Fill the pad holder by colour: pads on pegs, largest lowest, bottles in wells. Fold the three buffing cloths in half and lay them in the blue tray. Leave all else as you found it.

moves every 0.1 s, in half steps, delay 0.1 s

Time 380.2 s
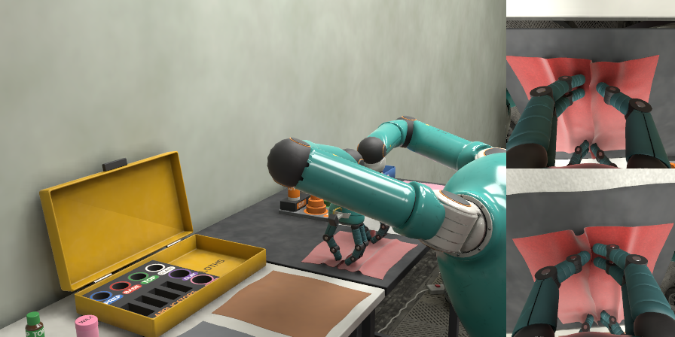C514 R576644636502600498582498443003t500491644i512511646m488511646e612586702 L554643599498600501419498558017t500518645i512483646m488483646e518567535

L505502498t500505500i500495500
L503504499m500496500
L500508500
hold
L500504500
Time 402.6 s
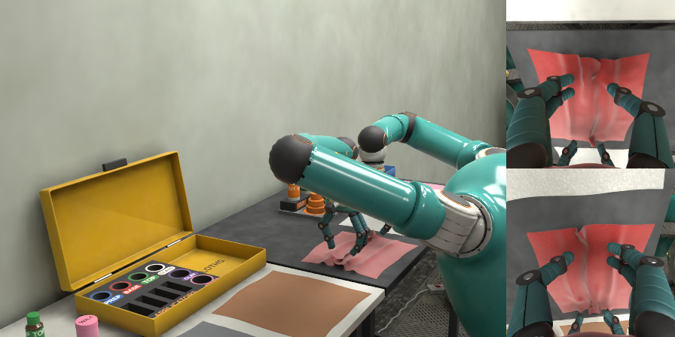C514 R577637635503600498582496442048t500467645i512531647m488532647e612582701 L553637600503600498419503558048t500533645i512469647m488468647e519565534

R503516499 L503516499t500499500i500501500
R501516498t500501501i500499500 L501516498
R501516498 L498514499
R500514500 L500512500
R500510500 L500512500
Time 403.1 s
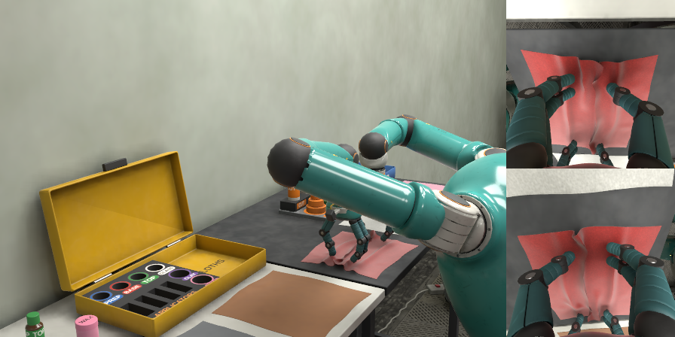C514 R578641635503600498582496442046t500468646i512531647m488531647e612585701 L554641599503600498419503558046t500532645i512469647m488469647e518567535

R500508500 L500510500
R500508500 L500508500
R500508500 L500506500
R500506500 L500506500
R500504500 L500504500
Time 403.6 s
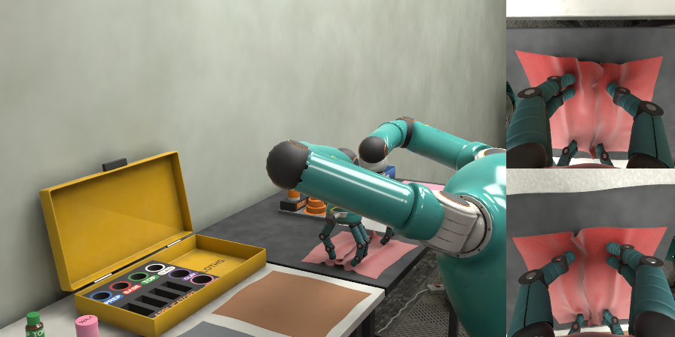C514 R578643635503600498582497442046t500468646i512530647m488531647e612586701 L554643599503600498419503558046t500532645i512469647m488469647e518568536

hold
R502504501 L500502500
Rt500501500i500499500m500498500 Li500501500m500501500
Rt500503499i500498499m500497499 Lt500496499i500503499m500504499
R503504499t500509498i500494499m500493498 L503502499t500488498i500509498m500510498
R505504498t500502500i500499500m500498500 L504502497t500479494i500516496m500516496
R506504496t500511498i500493499m500492499 L504500496t500474490i500520494m500520494
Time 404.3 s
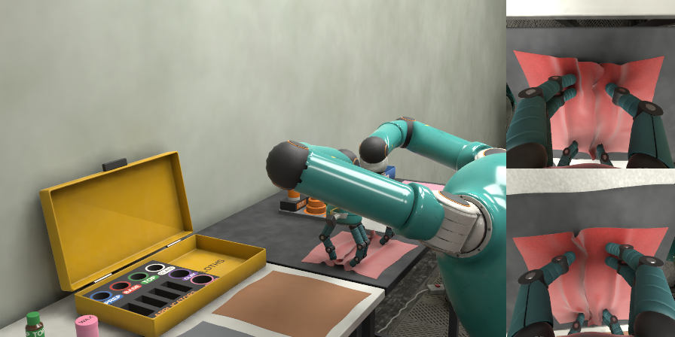C514 R578643635502600498582497442041t500470645i512528646m488528646e612586701 L554644599503600499419503558039t500529645i512473646m488473646e518569536

R506504496t500499501i500498501m500498501 L504500497t500504503i500498502m500497502
R506504496t500508498i500495499m500495499 L505500498t500511506i500493504m500493504
R506504496t500514496i500490498m500491498 Lt500514506i500491504m500491504
R506504496t500501500i500500501m500499500 L504500497t500503502i500498501m500499501
R506502496t500505500i500496500m500495500 Lt500499500i500502499m500502499
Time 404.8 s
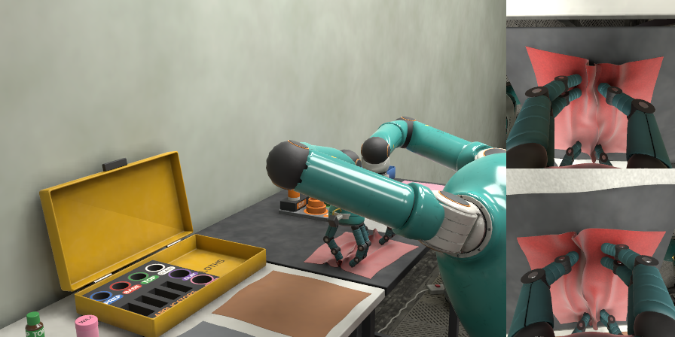C514 R579644634502600498582497442027t500477644i512521645m488521645e612586701 L555644598503600498419503558025t500520645i512479646m488479647e518568536

Rt500499503i500500502m500501502 L504502497t500495499i500505499m500505499
R504502497t500501502i500499501m500499501 L504502497t500488496i500510497m500510497
R506502496t500499500 L506502496t500480492i500514495m500514495
R506504496t500511496i500491497m500490497 Lt500478489i500518493m500518493
R506504496t500522491i500483494m500483494 L504500497t500485494i500513496m500513496
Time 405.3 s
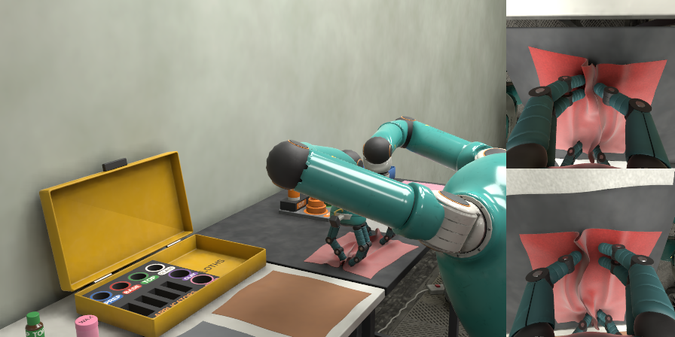C514 R580643634502600499582497442025t500477645i512519647m488519647e612586701 L556644598503600498419503558005t500510641i512487644m488488644e518568536

Rt500526489i500480492m500480492 L504500497t500489496i500511497m500510497
R504500497t500518492i500485494m500485494 L504500497t500491496i500509497m500508497
Rt500511495m500489496 L503500499t500492497i500508498m500507498
Rt500507498i500492498m500492498 Lt500497499i500505499m500504499
Rt500504500i500494499m500495499 Lt500500501i500502500m500501501
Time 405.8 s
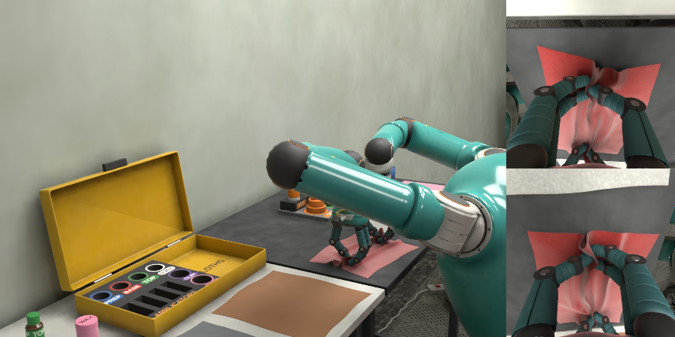C514 R581644633503600498582497442000t500494640i512507643m488506643e611586701 L557644597503600498419503558000t500505641i512491644m488493644e518568536

Rt500502501i500497500m500497500 L500500500t500501502i500501501m500500501
Rt500499501i500499500m500499500 Lt500503502i500499501m500498501
Rt500498502i500500501m500500501 L500500500t500503502m500498501
Rt500497502i500501501m500501501
Rt500497502 Lt500502501
Ri500501501 Li500499501m500499501
Rt500498501m500501501 Lt500502501
Rt500498501i500502501 Li500499501m500499501
hold
Rt500498501
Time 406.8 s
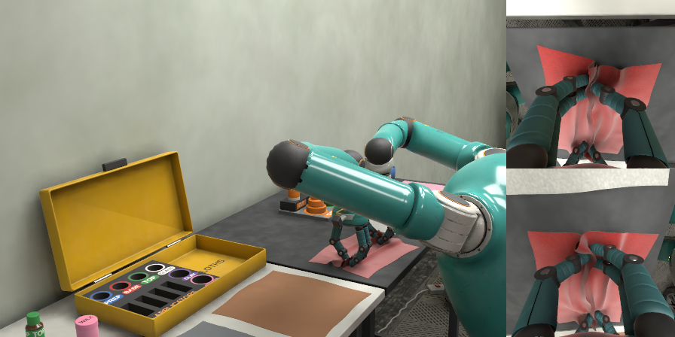C514 R581644633503600498582497442001t500490644i512508646m488507646e611586701 L557644597503600498419503558003t500510644i512490646m488490646e518568536

hold
L501502498501500503500t500502501i500498500m500499500
Rm500502501 L504502497502500505500t500503501m500498500
Rt500498501 L505502498504500506500t500509501i500492500m500492500e504490502
L505502498506500505500t500504501i500497501m500497501e505488498
L504500497504500504500t500511501i500490501m500490501e504492497
L504500496t500506500i500494501m500494501
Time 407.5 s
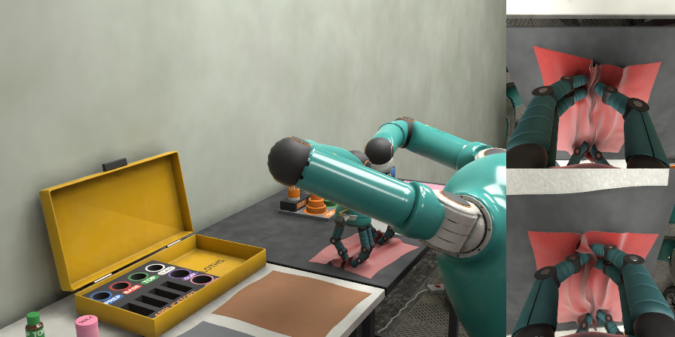C514 R581643633503600498582497442001t500489645i512508646m488507646e611586701 L558644597499600501419498558010t500515645i512487646m488487646e519566536

L504502496t500508500i500487501m500487501
L504502497t500501500i500491501m500491501
L504502497t500505500i500486501m500486501
L506502496t500502500i500490501
Lt500505500i500487500m500487500
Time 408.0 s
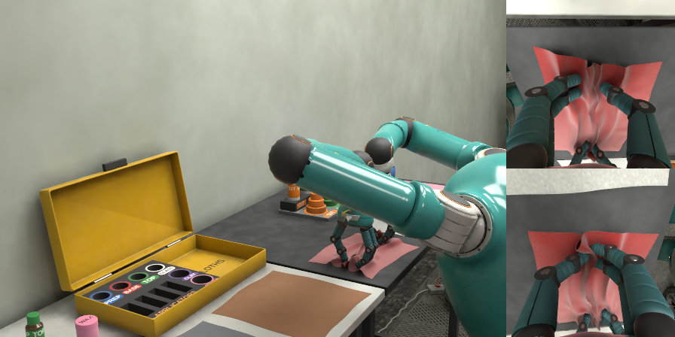C514 R581643633503600498582497442001t500489645i512508646m488507646e611586701 L558643596498600502419497558028t500523645i512478646m488478646e519566536

L504504496
L504504496t500505500i500489500m500489500
L504502496t500503500
L504502496i500494501m500494501
Li500497501m500497501
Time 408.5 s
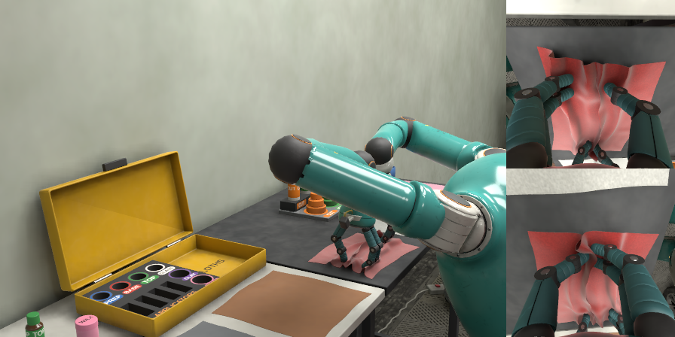C514 R581643633503600498582497442001t500489645i512508646m488507646e611586701 L560643596498600502419497558045t500529646i512466646m488466646e519566536

Li500499501m500499501
Li500500501m500500501
Li500500501m500501501
L500500500i500501501m500501501
L500494500498500499500t500498500i500499501m500499501
L497490501i500504500m500504500
L496486503t500497500i500505500m500505500
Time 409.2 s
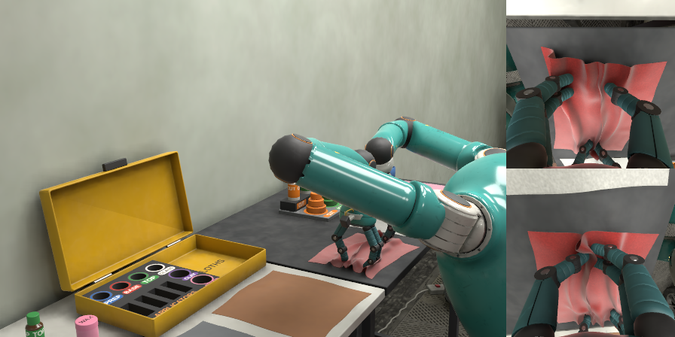C514 R581643633503600498582497442001t500489645i512508646m488507646e612586701 L560643595498600501419498558045t500529646i512467647m488467647e519565536

L496488504i500506500m500506500
L493494505t500498500i500506500m500506500
L493500505t500496499i500503499m500503499
L495504502t500499500i500502500m500502500
L497508501i500501500m500501500
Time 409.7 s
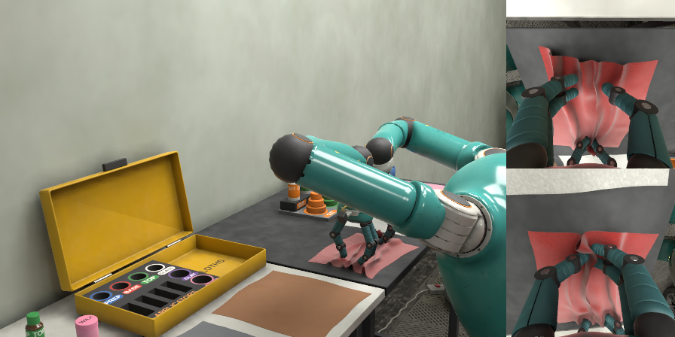C514 R581643633503600498582497442001t500489645i512508646m488507646e611586701 L558641596498600501419498558033t500524645i512474647m488474647e519565535

L500510500i500501500m500501500
L500510500t500501500
L500510500
L500508500
L500504500
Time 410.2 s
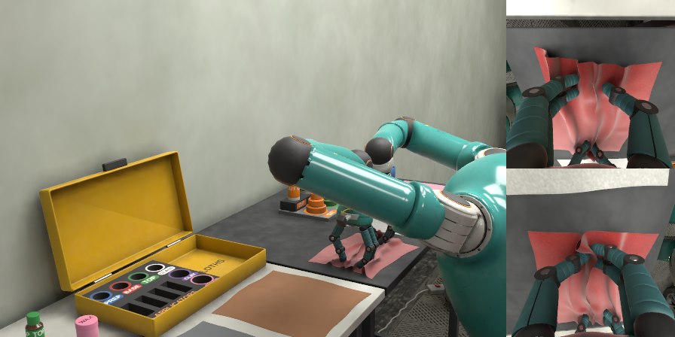C514 R581643633503600498582497442001t500489645i512508646m488507646e611586701 L558643596498600501419498558033t500525645i512475647m488475647e519566536

hold
L499502502t500499500i500501500m500501500
Lt500497500i500502500m500502500
L496502503t500499500i500501500m500501500
L494502504t500498500i500502500m500502500
R500502500 L494502504t500490497i500509498m500509498
L494502504t500496500i500505500m500505500
Lt500497500i500504500m500504500
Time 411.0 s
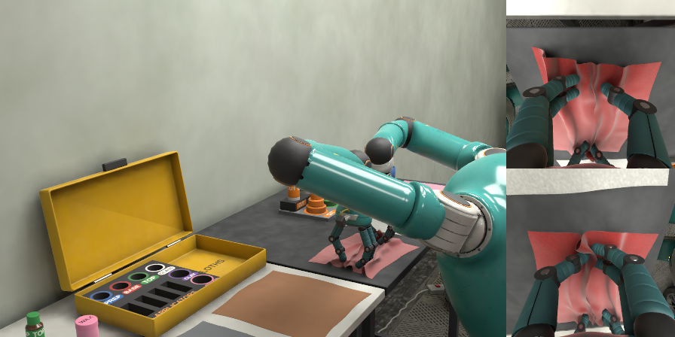C514 R581643633503600498582497442002t500489645i512508646m488507646e612586701 L558643597498600501419498558027t500521645i512478646m488477646e518567536

L496500503t500500502i500503501m500503501
L496502504t500498500i500502500m500502500
L494502504t500500501i500501500m500501500
L494502504t500498499i500502499m500503499
Lt500488495i500509497m500511497
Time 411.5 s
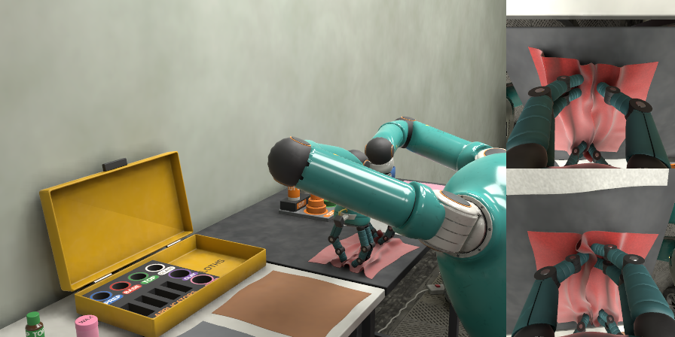C514 R581643633503600498582497442002t500489645i512508646m488507646e612586701 L557643597499600501419498558020t500518645i512482646m488479647e518567536

Lt500498500i500503500m500501500
Lt500493498i500505499m500506499
Lt500486494i500511496m500511496
Lt500482492i500514495m500514495
Lt500490496i500509497m500509497
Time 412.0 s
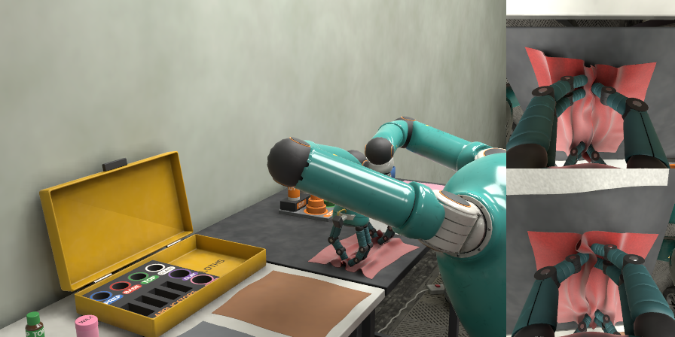C514 R581643633503600498582497442002t500489645i512508646m488507646e611586701 L556644598498600501419498558001t500507642i512490644m488488645e518567536

Lt500496499i500505499m500503499
Lt500499500i500503499m500501500
Ri500502501 Lt500499501i500503500
Rt500499501m500503501 L499500502499500497500t500498500
Lt500497499i500504499m500503500
L500500500499500497500t500496498i500505498m500504499
Rt500499501i500501501m500501501
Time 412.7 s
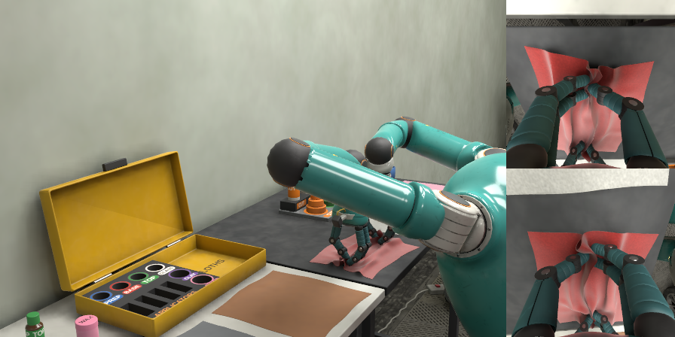C514 R581643633503600498582497442002t500489645i512509646m488508646e611586701 L556644598500600501419499558000t500505642i512491645m488491645e518567536

Rt500503501i500496501m500496501
Rm500496500 Li500505498
Rt500505500i500495500m500495500
Rt500506499i500493499m500494499
Rt500506499i500498499
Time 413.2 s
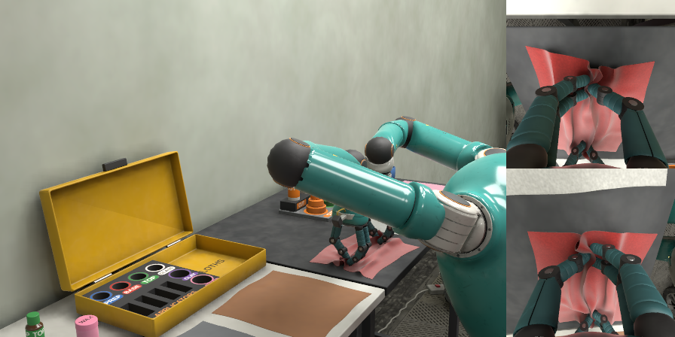C514 R581643633503600498582496442000t500492646i512507648m488505647e612586701 L556643598500600500419500558000t500505642i512491645m488491645e518567536

Rt500505499m500495499
Rt500506497i500494497m500494497
Rt500510495i500491496m500491496
Rt500513493i500488495m500488494
Rt500513494m500489495
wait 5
R499496502 L498492499
R499488502 L498484499
R500482500501500503500 L500480500
R500478500 L500480500
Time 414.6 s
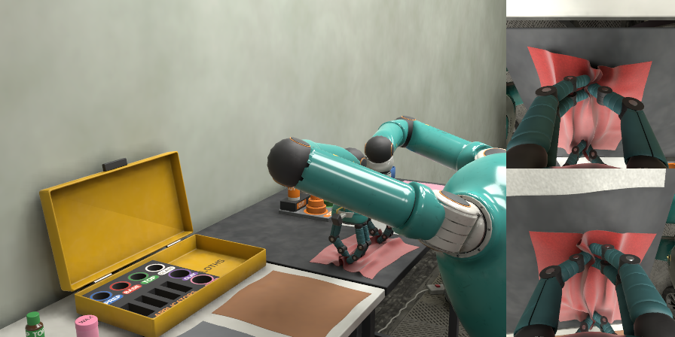C514 R581642633503600498582496442000t500493646i512506647m488505647e612585701 L556642598500600501419500558000t500505642i512491645m488491645e518567535

R500478500 L500478500
R497478501 L500478500
R497478501502500501500 L500478500
R500478500 L500478500e508486497
R500478500 L500478500e508486497
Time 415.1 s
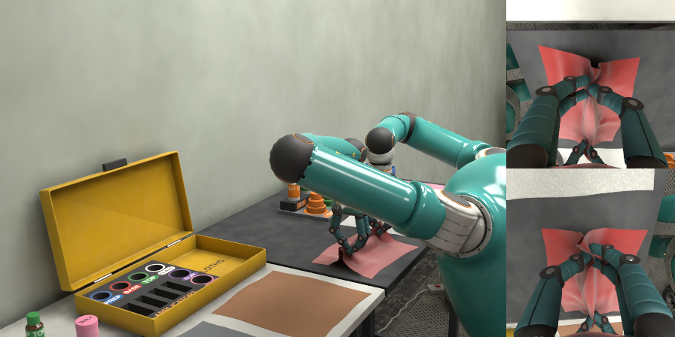C514 R581636633502600499582498442000t500493646i512506647m488505647e612582701 L556636598500600501419500558000t500505642i512491645m488491645e519565533

R499478502 L500478500e506488496
R500478500501500503500 L500480500
R500478500 L500480500
R500480500 L500480500
R497482501 L500482500
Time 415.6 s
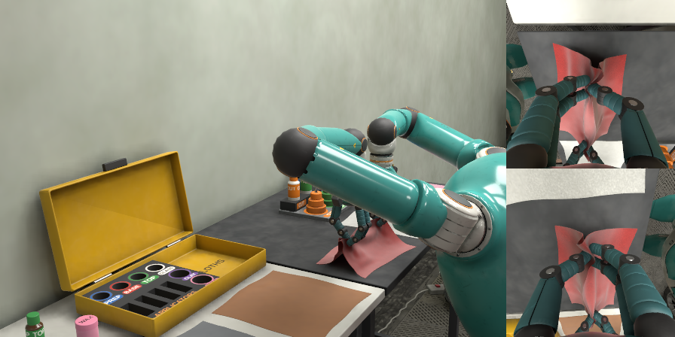C514 R581630633500600500582500442000t500493646i512506647m488505647e613579700 L556630598500600501419500558000t500505642i512491645m488491645e521561532

L500490500
R500496500
hold
hold
hold
R500490500 L500488500
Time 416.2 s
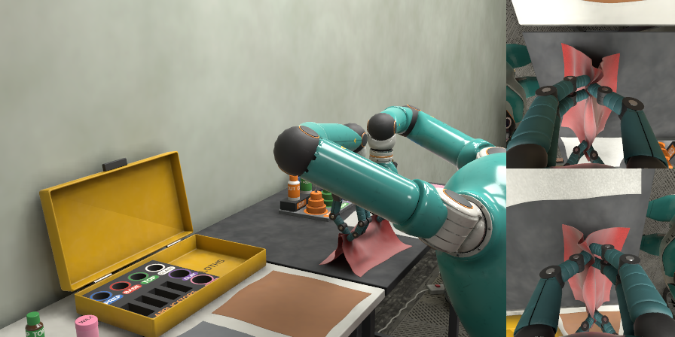C514 R581628633500600500582500442000t500493646i512506647m488505647e613577700 L556628598500600500419500558000t500505642i512491645m488491645e521561532

R500476500 L500476500
R499462502 L501464498
R499452502e508470493 L503454499
R496446503 L501448503e504496502
R496446509 L499448506e501498507
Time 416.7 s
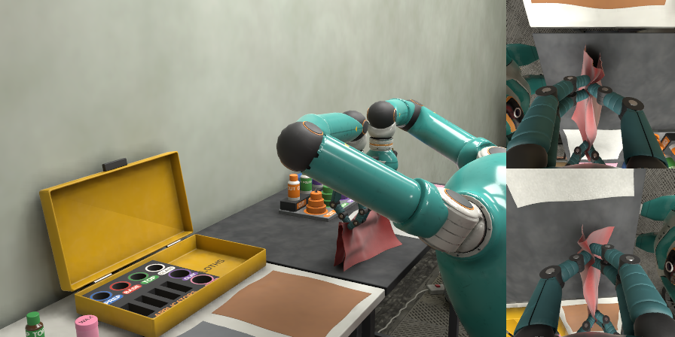C514 R581619633500600500582500442000t500493646i512506647m488505647e614573699 L556619598500600501419499558000t500505642i512491645m488491645e523558531

R492452521502500501500 L495452515499498502500e504490513
R487458530503498504500 L491456527501498503500e510482521
R485466539503498504500 L489466535501498503500
R482474545504498504500 L487472543503498504500
R481480546504498504500e527490509 L484478546504498506500
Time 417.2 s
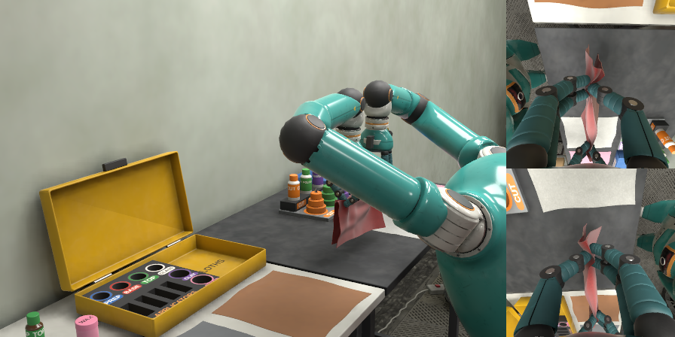C514 R577607641498600501582502443000t500493646i512506647m488505647e618569699 L554607604498600501418498557000t500505642i512491645m488491645e524556535

R481480546504498504500e534480508 L484480546504498506500
R484480541503498504500 L487482540503498504500
R486484538503498504500 L488482537503498504500
R487488534503498504500 L489486530503498504500
R490488529503498504500 L491488527503498504500
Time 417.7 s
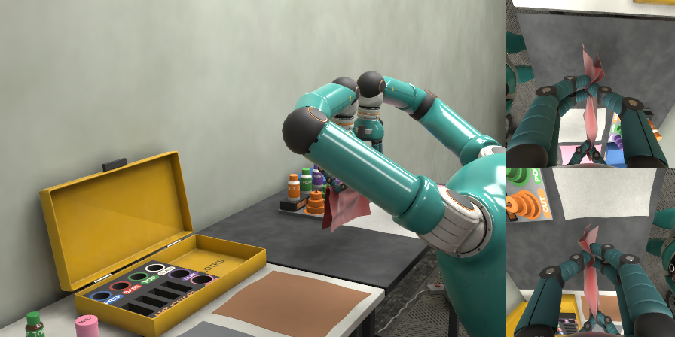C514 R573602652494600504583507445000t500493646i512506647m488505647e624566701 L550602615494600503417493555000t500505642i512491645m488491645e526554544

R492490521 L494490521
R493494514e511492501 L495492515502498501500
R496496509502500501500
L499500502502500501500
hold
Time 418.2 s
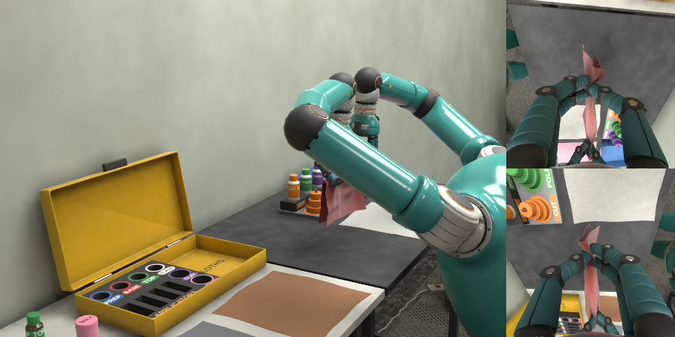C514 R571600657493600505584508446000t500493646i512506647m488505647e627565702 L549600620493600505416491554000t500505642i512491645m488491645e527553548

hold
hold
hold
hold
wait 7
B500497500
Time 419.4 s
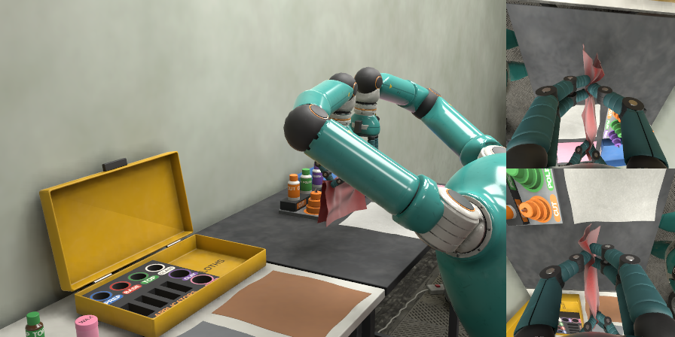C514 R571600657493600505584509446000t500493646i512506647m488505647e627565702 L549600620493600505416491554000t500505642i512491645m488491645e527553547

B501494500
B501490500
B501487500
L502500501 B501484500
B502481500
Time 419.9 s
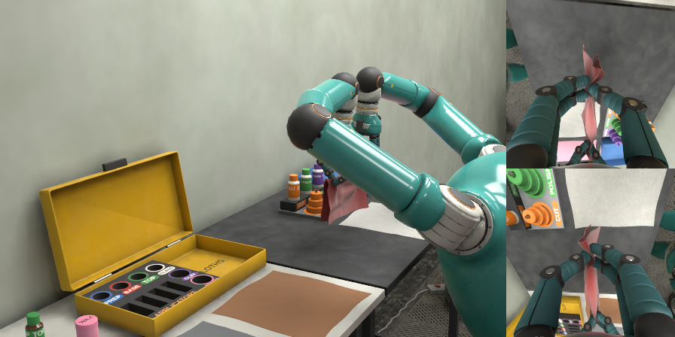C514 R573600661493600505584509446000t500493646i512506647m488505647e629565705 L551600624493600505416491554000t500505642i512491645m488491645e529553551

B502478500
B502476500
B503474500
B503471500
B503468500
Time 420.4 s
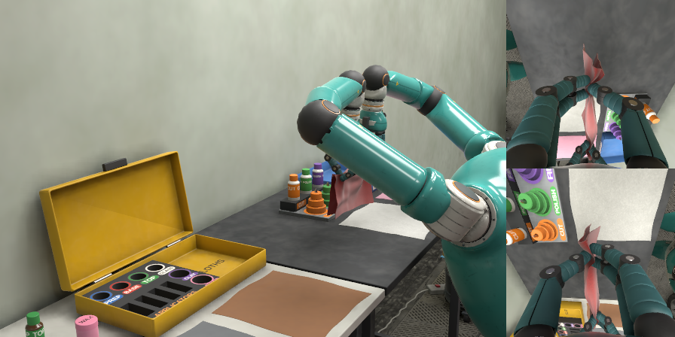C514 R579600672493600505584509446000t500493646i512506647m488505647e634565716 L557600635493600505416491554000t500505642i512491645m488491645e534553562

B503467499
B503465499
B503463500
B504462500
B504462500
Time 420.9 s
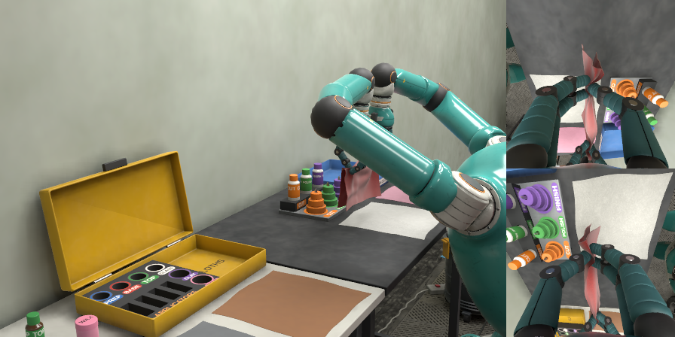C514 R588600689493600505584509446000t500493646i512506647m488505647e643565733 L566600652493600505416491554000t500505642i512491645m488491645e543553578

B504461500
B504461500
B504461500
B503461500
B503461500
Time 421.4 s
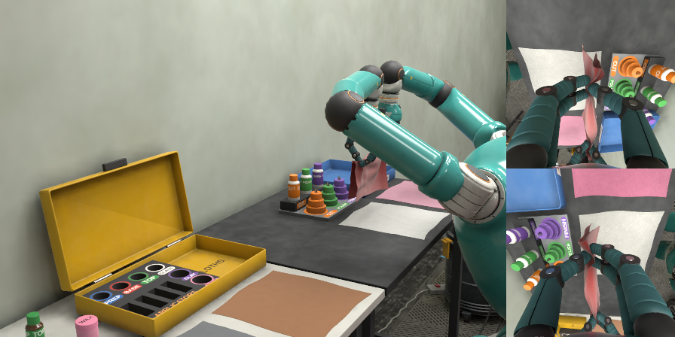C514 R598600708493600505584509446000t500493646i512506647m488505647e653565752 L575600671493600505417491554000t500505642i512491645m488491645e553553597

B504462500
B504464500
B503465499
B503466499
B503468500
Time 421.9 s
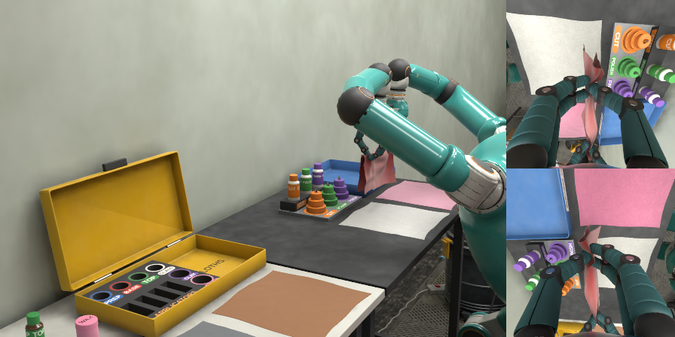C514 R607600726493600505583509446000t500493646i512506647m488505647e662565770 L585600689493600505417491554000t500505642i512491645m488491645e562553615

B503470500
B503472500
B502475500
B502478500
B502481500
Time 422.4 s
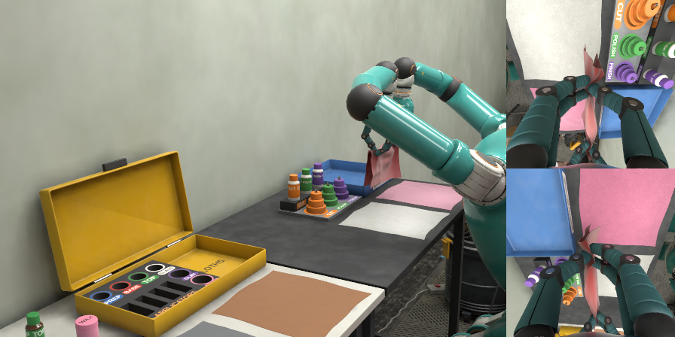C514 R614600740493600505583509446000t500493646i512506647m488505647e670565784 L592600703493600505417491554000t500505642i512491645m488491645e569553630

B502484500
B501487500
B501490500
B500493500
hold
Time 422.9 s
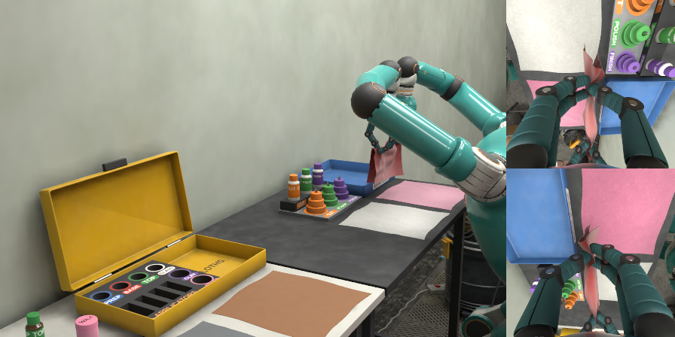C514 R618600746493600505583509446000t500493646i512506647m488505647e673565791 L595600709492600505417491554000t500505642i512491645m488491645e573553637

B500499500
B501499500
B501498500
B500497500
B500496500
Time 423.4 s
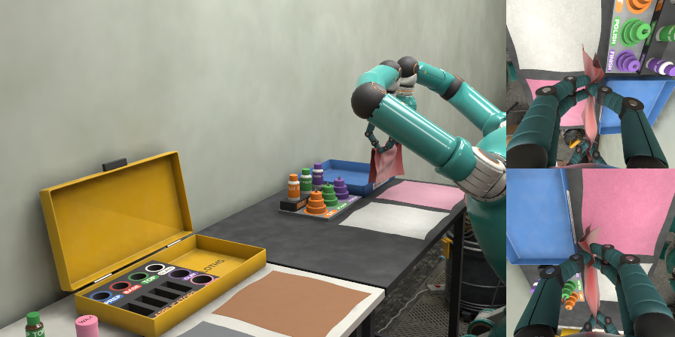C514 R618600747493600505583509446000t500493646i512506647m488505647e674565792 L595600710493600505417491554000t500505642i512491645m488491645e574553638

B500495500
B501494500
B501494500
B501493500
B500492500
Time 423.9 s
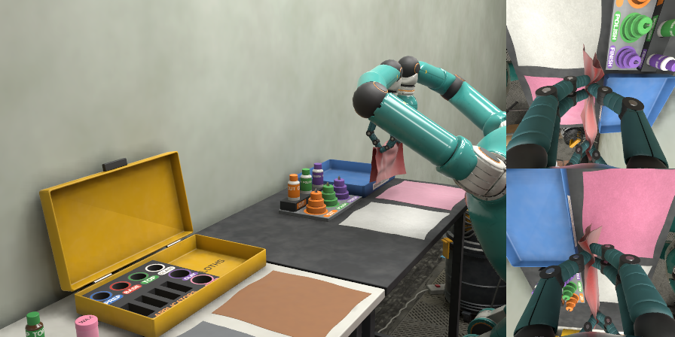C514 R619600750493600505583509446000t500493646i512506647m488505647e675565795 L597600713493600505417491554000t500505642i512491645m488491645e575553640

B500492500
B501491500
B501490500
B501490500
B501490500
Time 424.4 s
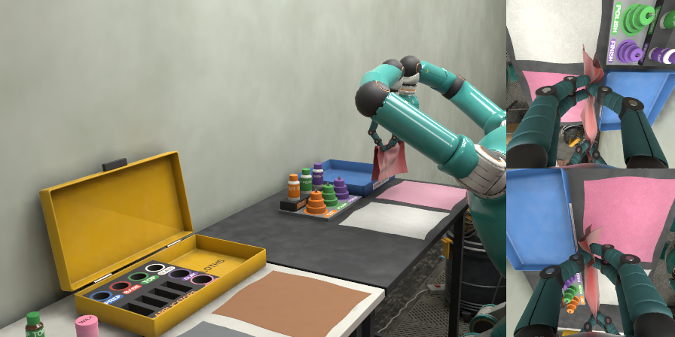C514 R622600754493600505583509446000t500493646i512506647m488505647e677565799 L599600717493600505417491554000t500505642i512491645m488491645e577553644

B501490500
B501490500
B501489500
B501489500
B501489500
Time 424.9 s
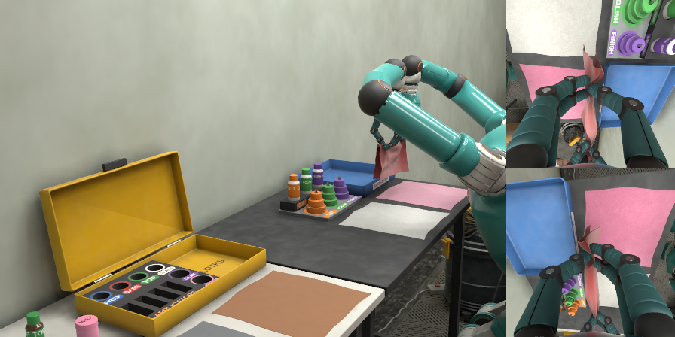C514 R624600759493600505583509446000t500493646i512506647m488505647e680565804 L602600722493600505417491554000t500505642i512491645m488491645e580553649

B501490500
B501490500
B501490500
B501490500
B501491500
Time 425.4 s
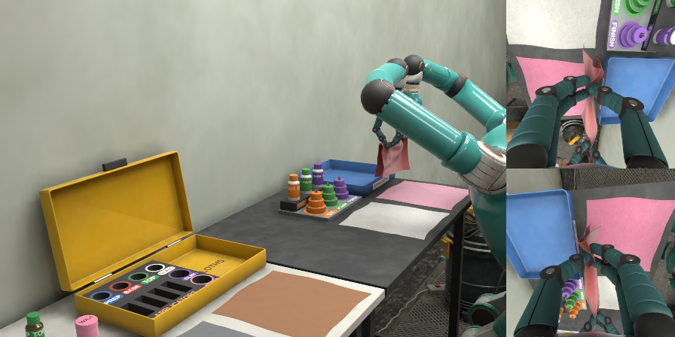C514 R627600764493600505583509446000t500493646i512506647m488505647e683565809 L605600727493600505417491554000t500505642i512491645m488491645e582553654

B501491500
B501492500
B501492500
B500493500
B500494500
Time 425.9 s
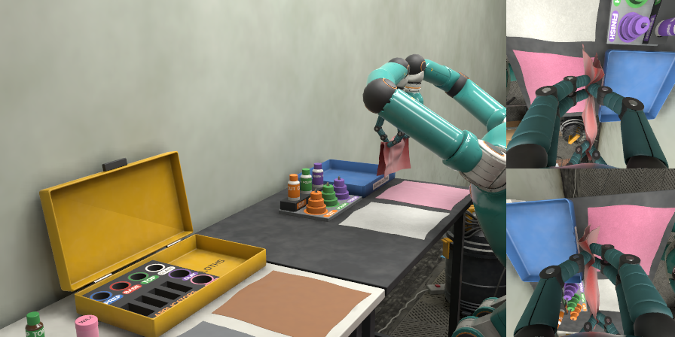C514 R629600768493600505583509446000t500493646i512506647m488505647e685565813 L607600731493600505417491554000t500505642i512491645m488491645e584553659

B500495500
B501496500
B501497500
B500498499
B500498500
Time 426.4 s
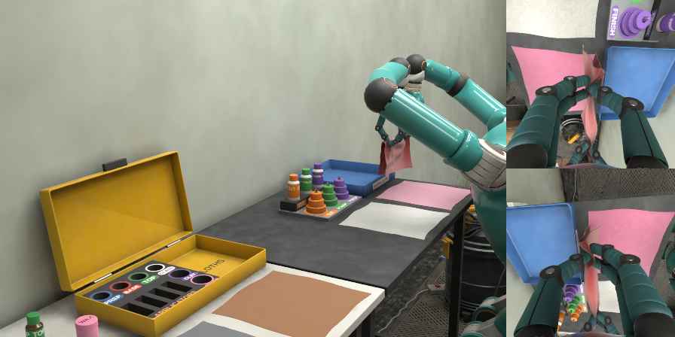C514 R630600770493600505583509446000t500493646i512506647m488505647e686565815 L608600733493600505417491554000t500505642i512491645m488491645e586553661

hold
hold
hold
hold
hold
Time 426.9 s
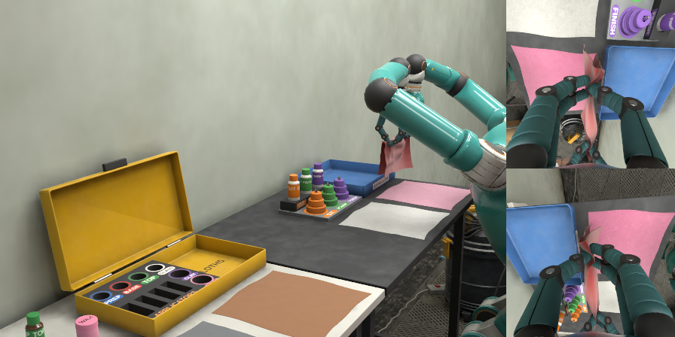C514 R630600771493600505583509446000t500493646i512506647m488505647e686565816 L608600734493600505417491554000t500505642i512491645m488491645e586553661

hold
hold
hold
hold
hold
